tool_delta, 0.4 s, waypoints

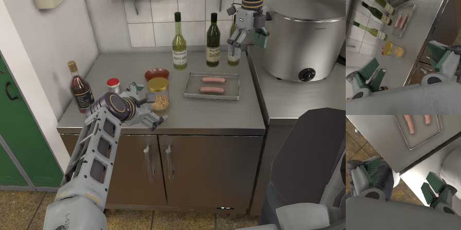R 228 445 864, 1 100 -1, 84 0 54, 106. L -108 524 681, 34 54 77, 58 53 -62, 112. Camera 703, -4 64 77, 100 7 0

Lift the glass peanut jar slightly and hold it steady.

R519472513500500513500 L485496563533512462500
